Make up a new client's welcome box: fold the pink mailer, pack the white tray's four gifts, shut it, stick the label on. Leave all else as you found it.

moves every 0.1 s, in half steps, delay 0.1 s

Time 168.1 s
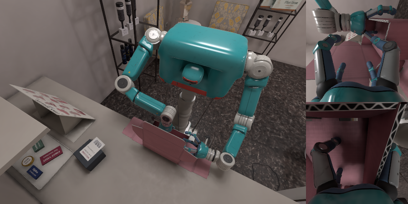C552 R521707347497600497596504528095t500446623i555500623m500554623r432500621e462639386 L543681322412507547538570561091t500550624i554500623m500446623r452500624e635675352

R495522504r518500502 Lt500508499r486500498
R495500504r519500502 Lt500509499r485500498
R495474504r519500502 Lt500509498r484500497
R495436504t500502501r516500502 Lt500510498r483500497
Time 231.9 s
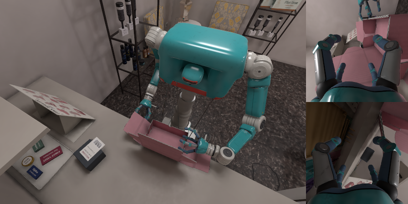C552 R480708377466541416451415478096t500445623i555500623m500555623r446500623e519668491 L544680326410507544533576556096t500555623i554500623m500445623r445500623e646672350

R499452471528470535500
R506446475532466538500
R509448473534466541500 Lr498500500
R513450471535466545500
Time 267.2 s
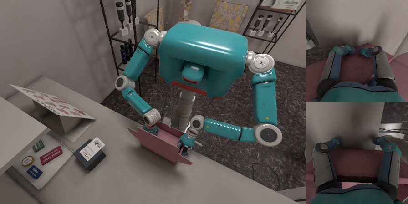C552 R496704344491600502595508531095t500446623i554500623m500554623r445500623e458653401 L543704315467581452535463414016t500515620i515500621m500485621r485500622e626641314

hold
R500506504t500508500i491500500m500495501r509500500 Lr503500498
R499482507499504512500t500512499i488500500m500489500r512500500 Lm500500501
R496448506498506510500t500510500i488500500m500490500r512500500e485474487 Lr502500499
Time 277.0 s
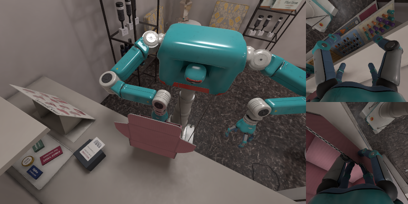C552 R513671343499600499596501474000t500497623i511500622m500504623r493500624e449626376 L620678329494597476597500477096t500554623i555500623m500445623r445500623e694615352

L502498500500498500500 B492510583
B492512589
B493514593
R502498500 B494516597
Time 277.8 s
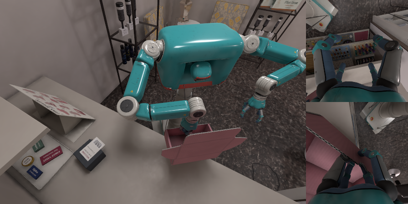C552 R547672334499600499599501516000t500497623i511500622m500504623r493500624e478626335 L651678365505597476598500520096t500554623i555500623m500445623r445500623e709615421

R500496500 B496527580
B496529572
B495531567
B496533561
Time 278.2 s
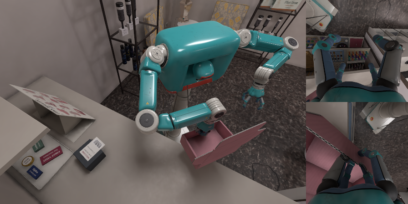C552 R567671333499600499593501537000t500497623i511500622m500504623r493500624e498626319 L661678387510597477591500541096t500554623i555500623m500445623r445500623e705615453

B496535554
B497537542
R498498499 L500498496 B497538532
B497539522
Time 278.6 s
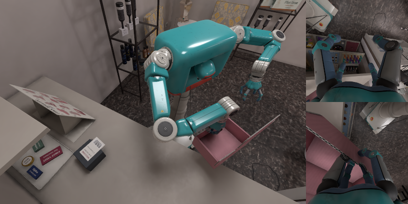C552 R583671335500600499585501553000t500497623i511500622m500504623r493500624e515626310 L666678405514597479583500556096t500554623i555500623m500445623r445500623e699615475

L498498499500502500500 B497540509
B498541507
L498496503 B499541511
B501542515
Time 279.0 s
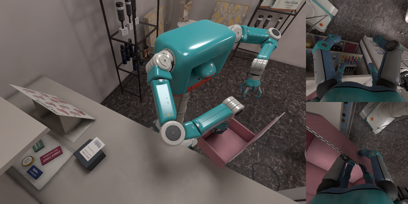C552 R587672336500600499582501558000t500497623i511500622m500504623r493500624e521626308 L666678410515597480580500560096t500554623i555500623m500445623r445500623e696615481

B502543523
B504544527
B505545533
L499498501 B506546541
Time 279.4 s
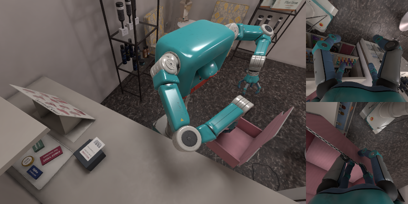C552 R597671337500600499576501565000t500497623i511500622m500504623r493500624e536626301 L669678418517597482574500568096t500554623i555500623m500445623r445500623e690615494

L500498503 B507548549
B508550553
B509552557
R501498502 B509554557
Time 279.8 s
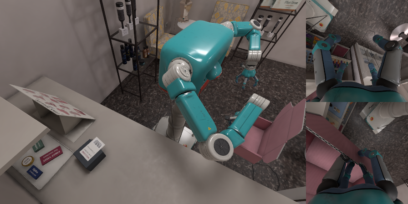C552 R618671341500600499560501580000t500497623i511500622m500504623r493500624e564626294 L671678436521597486558500582096t500554623i555500623m500445623r445500623e677615513

B509556555
B508558551
B507560545
B506563538
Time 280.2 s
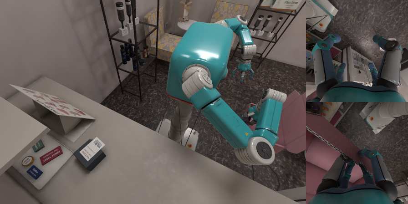C552 R640672350500600499541501591000t500497623i511500622m500504623r493500624e598626292 L671678454523597491538500592096t500554623i555500623m500445623r445500623e659615531

B506565528
B506567518
L500498500 B506568507
R498496499 B506569499
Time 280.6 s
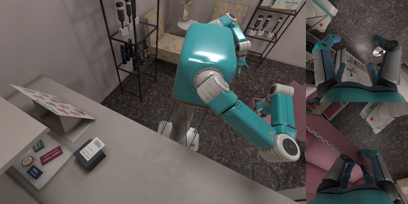C552 R652672358501600499527501596000t500497623i511500622m500504623r493500624e618626295 L667678466524597494524500597096t500554623i555500623m500445623r445500623e645615540

R496496499 B504569496
B499569495
Rt500521484 B490568510
B483566521
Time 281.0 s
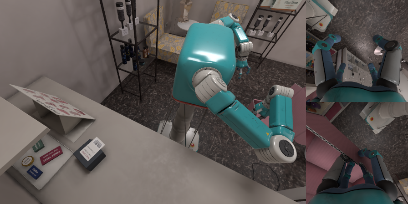C552 R649672355500600499532501595000t500497623i511500622m500504623r493500624e612626293 L669678462524597493529500596096t500554623i555500623m500445623r445500623e650615537

B477566520
B470565518
B463564517
B457563516
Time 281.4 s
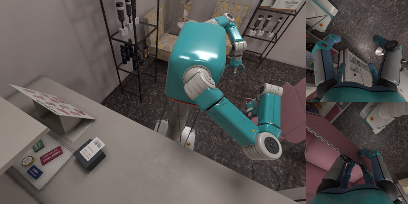C552 R637672358500600499533501595000t500497623i511500622m500504623r493500624e600626297 L658679465524597493530500596096t500554623i555500623m500445623r445500623e639615540

B452562515
B447561514
B441560512
B437558512
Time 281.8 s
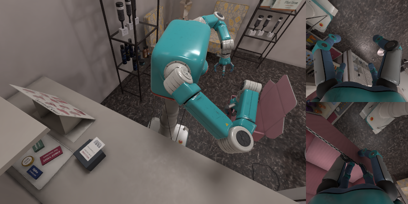C552 R615672364500600499534501594000t500497623i511500622m500504623r493500624e576626303 L638679470524597493531500595096t500554623i555500623m500445623r445500623e621615546

B434557512
B433555512
B430554511
B429552511
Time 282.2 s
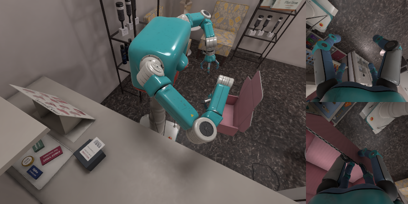C552 R589672372501600499537501593000t500497623i511500622m500504623r493500624e545626313 L615678477524597492534500594096t500554623i555500623m500445623r445500623e597615554

B429550511
B432549511
B433547511
L499498498 B435546511
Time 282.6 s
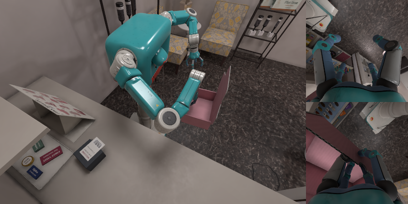C552 R553671383501600499540501592000t500497623i511500622m500504623r493500624e512626324 L583678487523597491537500593096t500554623i555500623m500445623r445500623e571615563

B439544512
R497496499 B442543512
B447542513
B452541514
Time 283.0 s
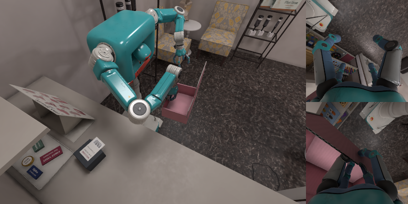C552 R526671392501600499543501590000t500497623i511500622m500504623r493500624e483626335 L558678496523597490540500592096t500554623i555500623m500445623r445500623e549615572

B458540514
B464539515
B471538517
B478537518
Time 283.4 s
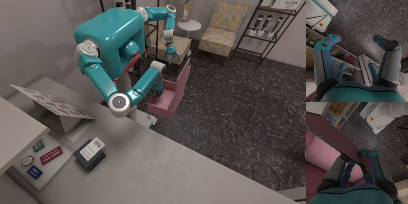C552 R506671399501600499544501590000t500497623i511500622m500504623r493500624e462626343 L541678502523597490542500591096t500554623i555500623m500445623r445500623e533615579

B485537519
B492537520
hold
B501537516
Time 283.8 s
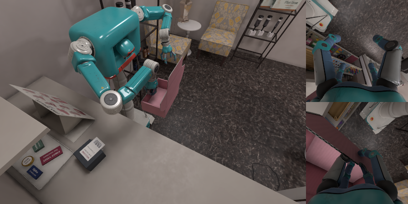C552 R499671403501600499545501590000t500497623i511500622m500504623r493500624e455626346 L534678505523597490542500591096t500554623i555500623m500445623r445500623e526615582

B501537502
B500538499
B499537501
B498537504
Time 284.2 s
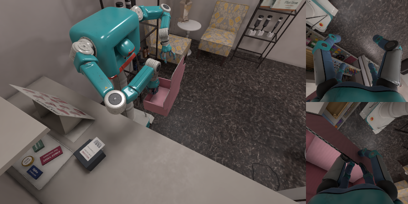C552 R501672404500600499542501591000t500497623i511500622m500504623r493500624e457626347 L534679508523597491539500592096t500554623i555500623m500445623r445500623e523615585

B497537507
B496536509
B495536513
B494535517
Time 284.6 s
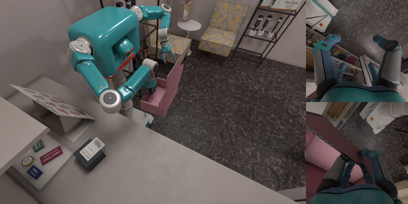C552 R497672404500600499545501589000t500497623i511500622m500504623r493500624e452626348 L532678506523597490542500591096t500554623i555500623m500445623r445500623e524615583

B494535518
B493534520
B493534520
B492534520
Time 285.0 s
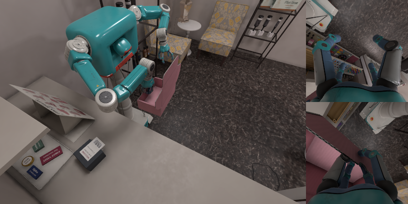C552 R493672405500600499546501589000t500497623i511500622m500504623r493500624e447626349 L529678507523597490543500590096t500554623i555500623m500445623r445500623e522615584

B491534520
B491533520
B491533521
B490533521
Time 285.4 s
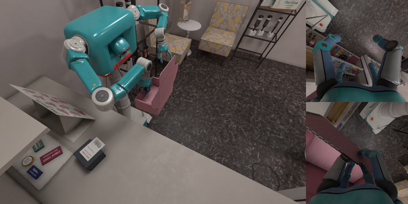C552 R489672406500600499546501589000t500497623i511500622m500504623r493500624e443626351 L526678508523597489543500590096t500554623i555500623m500445623r445500623e519615586

B490533521
B490532520
B490532520
B490532521
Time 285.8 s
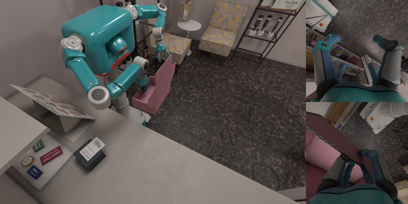C552 R484672408500600499547501588000t500497623i511500622m500504623r493500624e438626353 L522678510522597489544500590096t500554623i555500623m500445623r445500623e515615587

B490532521
B491531521
B491531521
B492531520
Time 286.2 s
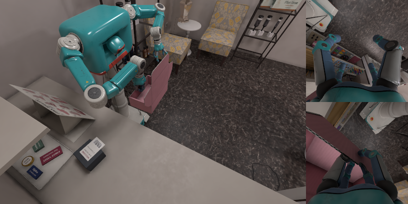C552 R480671410500600499547501588000t500497623i511500622m500504623r493500624e434626355 L518678512522597489544500590096t500554623i555500623m500445623r445500623e512615589

B493531520
B493531520
B493531520
B494531519
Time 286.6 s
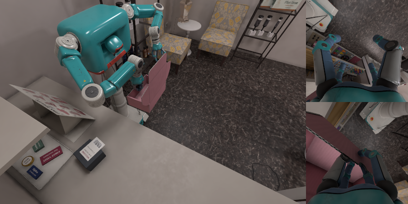C552 R477671411500600499547501588000t500497623i511500622m500504623r493500624e430626357 L515678513522597489544500590096t500554623i555500623m500445623r445500623e509615590

B495530519
B496531517
B497531516
B498531513
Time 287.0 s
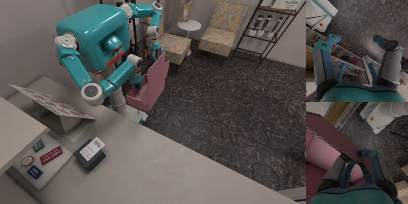C552 R475672413500600499546501589000t500497623i511500622m500504623r493500624e430626358 L512678515523597489543500590096t500554623i555500623m500445623r445500623e505615592

hold
hold
hold
hold
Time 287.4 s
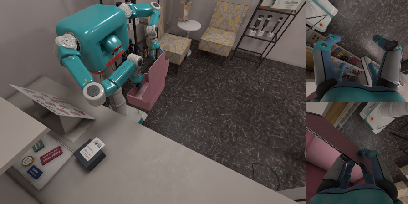C552 R476672415500600499544501590000t500497623i511500622m500504623r493500624e432626358 L511678518523597490541500591096t500554623i555500623m500445623r445500623e502615595

B500500500
hold
hold
hold
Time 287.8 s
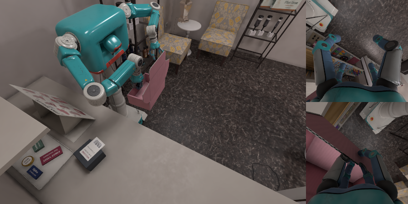C552 R476672415500600499544501590000t500497623i511500622m500504623r493500624e432626358 L510678518523597490541500591096t500554623i555500623m500445623r445500623e501615595

hold
hold
Rr531500474
Rm500471475
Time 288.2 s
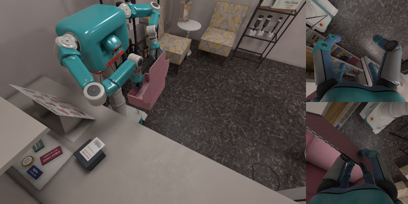C552 R477672415500600499544501590000t500497623i511500622m500504623r493500624e432626358 L511678518523597490541500591096t500554623i555500623m500445623r445500623e502615595

Rr530500474
Rt500520484m500472475
Rm500473475r529500474 B500500500
hold
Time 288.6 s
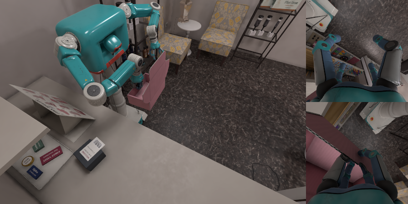C552 R477672415500600499544501590000t500497623i511500622m500504623r493500624e432626358 L511678518523597490541500591096t500554623i555500623m500445623r445500623e502615595

Rt500519484m500474476r528500475
hold
Rt500518484m500475477r527500476
Rt500519485m500474477r528500476
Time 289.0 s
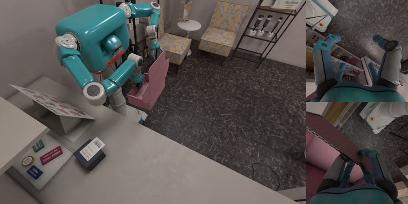C552 R476672415500600499544501590000t500497622i511500622m500504622r493500623e432626358 L511678518523597490541500591096t500554623i555500623m500445623r445500623e502615595

B496500494
Rm500473477r529500476 B488500479
Rt500520486 B481500466
R492494502m500472477r530500476 B479499464
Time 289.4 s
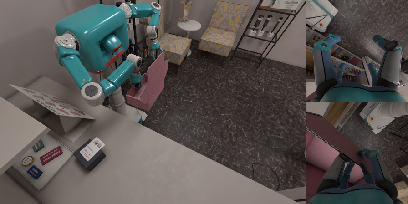C552 R473672414500600499547501588000t500497621i511500622m500504621r493500622e426626359 L511679516522597489544500590096t500554623i555500623m500445623r445500623e504615593

B483497471
L503500498
R505500497m500471476 L505500497
Rt500521485r531500475
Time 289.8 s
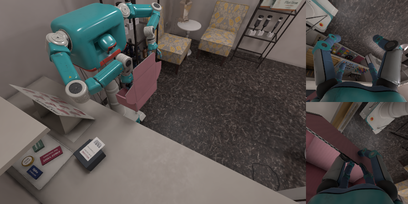C552 R461671413501600499553501585000t500497622i511500622m500505622r493500623e411626361 L506678512522597488550500586096t500554623i555500623m500445623r445500623e506615589

hold
Rm500470476
R497496502
hold
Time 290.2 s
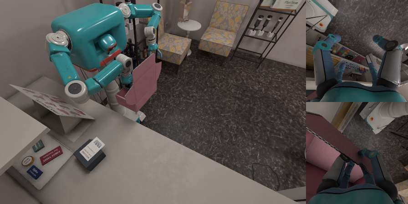C552 R461671413500600499554501584000t500497622i511500622m500505622r493500623e411626361 L506678512522597487551500586096t500554623i555500623m500445623r445500623e506615589

hold
hold
B500500500
E491496
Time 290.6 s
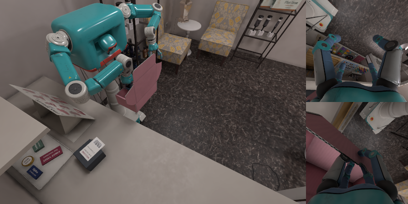C552 R461671413500600499554501584000t500497622i511500622m500504623r493500623e411626361 L507678511522597488551500586096t500554623i555500623m500445623r445500623e506615589

E468485
E435470
E402455
E377443
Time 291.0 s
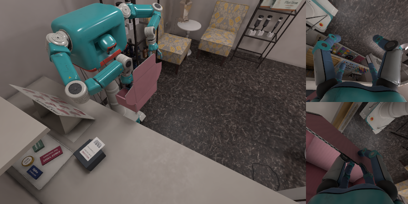C552 R461672413500600499554501584000t500497622i511500622m500504623r493500623e411626361 L507678511522597488551500586096t500554623i555500623m500445623r445500623e506615589

Rm500471475 E367439
E372441
Rt500520484m500472475r530500475 E393450
E425465
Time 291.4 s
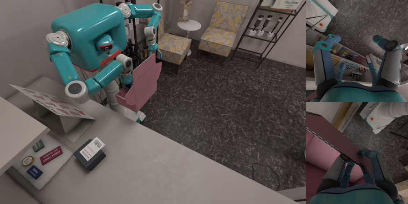C552 R461672413500600499554501584000t500497622i511500622m500504623r493500623e411626361 L507678511522597488551500586096t500554623i555500623m500445623r445500623e506615589

Rm500473475r529500475
Rt500519484m500474476
Rr528500475
Rm500475477
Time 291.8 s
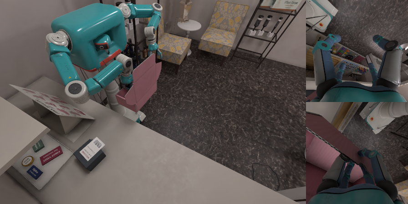C552 R461672413500600499554501584000t500497622i511500622m500504622r493500623e411626361 L507678511522597488551500586096t500554623i555500623m500445623r445500623e506615589

Rt500518485r527500476
Rm500476478
Rt500517485r526500477
R499500492t500518485r527500477
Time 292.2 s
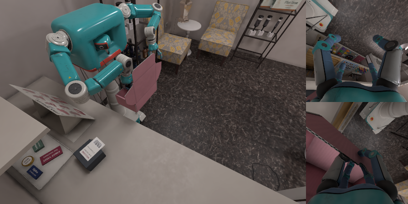C552 R461672413500600499554501584000t500497621i511500622m500504621r493500622e411626361 L507678511522597488551500586096t500554623i555500623m500445623r445500623e506615589

R499502476t500519486m500475478r528500477
R499508454500500500500m500474478
R501512436m500473478r529500477
R501516422502500500500t500520486
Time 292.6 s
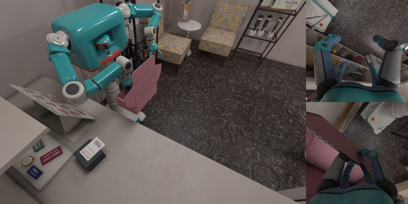C552 R461673408500600499554501584000t500497621i511500621m500504621r493500622e407626359 L507678511522597488551500586096t500554623i555500623m500445623r445500623e506615589

R501518416m500472478r530500477
R502520412500500500500
R502520412
R501518414500498500500m500471476r531500475
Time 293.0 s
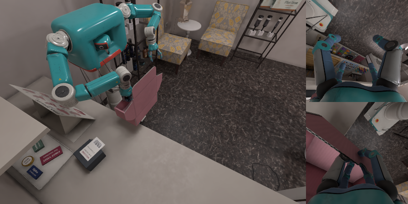C552 R462677390499600500554500584000t500497622i511500622m500505622r493500623e398625354 L507678511522597488551500586096t500554623i555500623m500445623r445500623e506615589

R501518414
R502518412500500502500t500521485
R501518414m500470476
R502518412500500500500
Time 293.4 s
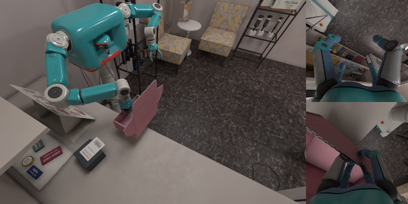C552 R462682371498600500553501585000t500497622i511500622m500504622r493500623e393623352 L507678511522597488551500586096t500554623i555500623m500445623r445500623e506615589

R502518412
R501518414500498500500
R501518416
R501520432500500500500
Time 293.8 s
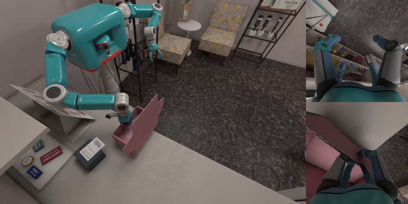C552 R463687351497600501553500585000t500497622i511500622m500504622r493500623e392623352 L507678511522597488551500586096t500554623i555500623m500445623r445500623e506615589

R501528456
R500532480
R499530494
R498520500500500500500t500518487i476500483m500474479r528500478
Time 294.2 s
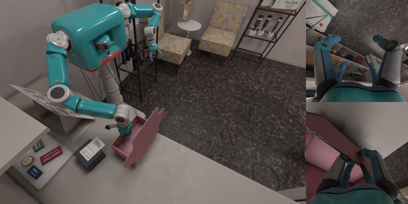C552 R464693341497600502553500585000t500497622i511500622m500504622r493500623e395626354 L507678511522597488551500586096t500554623i555500623m500445623r445500623e506615589

Rt500504495i489500492m500490491r512500490
Rt500487500i506500500m500511499r492500499
Rt500481501i511500501m500519501r484500500
Rt500480502i511500502m500521502
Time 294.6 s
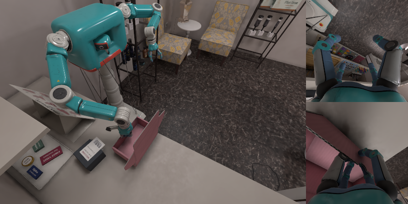C552 R464696340497600502552500585000t500494621i514500622m500506621r491500622e396627354 L507678511522597488551500586096t500554623i555500623m500445623r445500623e506615589

hold
Rt500497501i503500501m500505501
Rt500501500
R500490500
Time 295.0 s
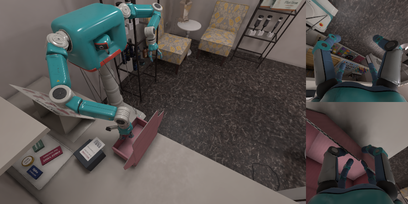C552 R464696340497600502553500585036t500475623i524500623m500525623r478500623e395627354 L507678511522597488551500586096t500554623i555500623m500445623r445500623e506615589

R500476500m500499500
R502460498
R502448498
R502444496
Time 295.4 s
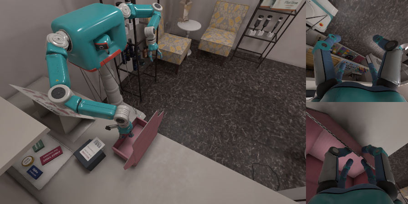C552 R464692340497600502553500585034t500477623i524500624m500524623r477500623e395625353 L507678511522597488551500586096t500554623i555500623m500445623r445500623e506615589

R500450496
R500464498
R500480500
hold
